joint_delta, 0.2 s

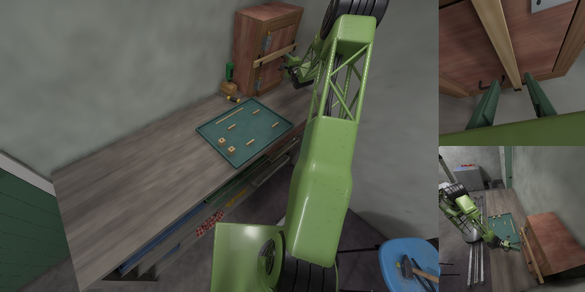R joints 13 53 93 149 60 -74, 1144 -144 273, 97 22 0, 0 0 100, 48. Torso joints 730. Base. Camera 15 199 785, 62 4 -78, 6 -100 0

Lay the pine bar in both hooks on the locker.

R505495514496510498500 B500500500
